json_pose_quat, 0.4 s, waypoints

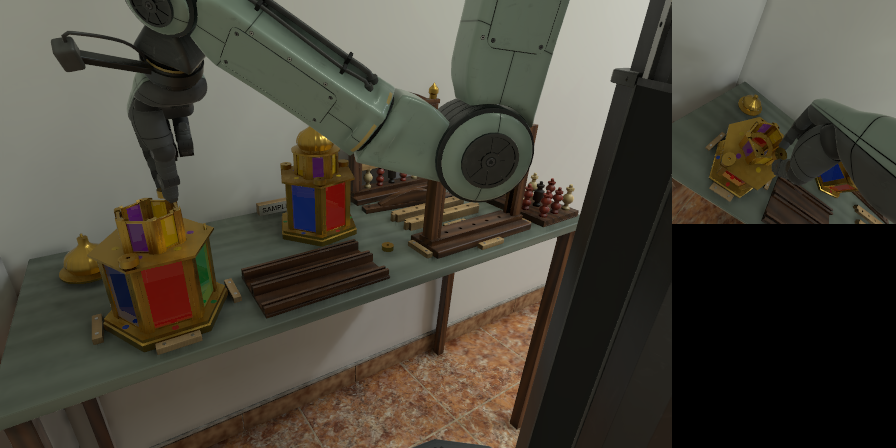R 513 -18 231, 1 0 -100, 65 -76 0, 9, tips 19 37 149, 21 75 150, 8 54 75, -13 51 67. Base. Camera 201 469 423, 14 -89 -43, -99 -15 -1
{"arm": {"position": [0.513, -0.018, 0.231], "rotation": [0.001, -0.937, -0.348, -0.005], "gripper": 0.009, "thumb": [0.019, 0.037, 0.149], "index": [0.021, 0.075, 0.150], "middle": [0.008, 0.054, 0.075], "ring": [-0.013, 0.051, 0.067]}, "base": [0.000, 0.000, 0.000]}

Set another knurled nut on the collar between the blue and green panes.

{"arm": {"position": [0.498, -0.076, 0.187], "rotation": [0.000, -0.969, -0.245, 0.000], "gripper": 0.000, "thumb": [0.020, 0.046, 0.146], "index": [0.022, 0.067, 0.148], "middle": [0.008, 0.054, 0.076]}}
